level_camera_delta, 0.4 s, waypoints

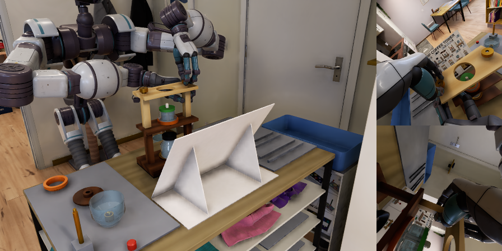R -21 341 1113, 57 25 -78, 81 0 59, 18, tips 20 37 152, 28 75 154, 5 75 154. L -17 263 1108, 0 100 1, -50 -1 86, 18, tips 20 -38 153, 34 -79 154, 8 -75 153. Base. Camera 588, -1 38 93, 100 3 0

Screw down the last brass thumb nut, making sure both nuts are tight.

R500502500500500500485t507534487i501475489m501489495 L501500499500532500486t505473491i497515495m501509496 B500500500
